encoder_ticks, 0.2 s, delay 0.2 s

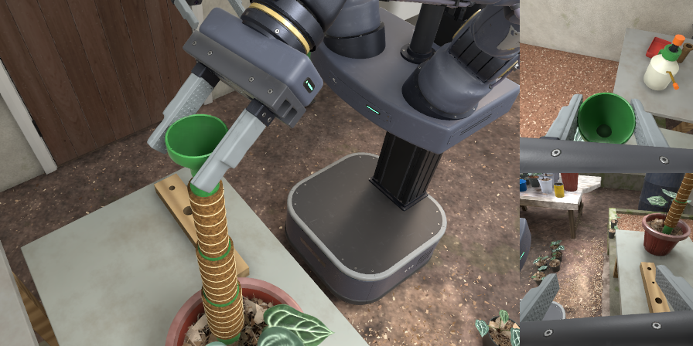R joints 16 24 -8 98 47 84 41, 438 -185 350, 2 92 -38, 98 5 17, 110. L joints 10 39 37 43 118 -53 22, 753 310 544, 82 13 -55, 16 -99 0, 53. Torso joints 497. Camera 845 557 814, -37 -54 -75, -82 57 0
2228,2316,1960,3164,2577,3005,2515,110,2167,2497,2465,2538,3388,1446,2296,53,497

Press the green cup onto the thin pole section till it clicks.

2228,2316,1960,3164,2577,3005,2515,110,2180,2491,2462,2570,3384,1467,2315,41,497
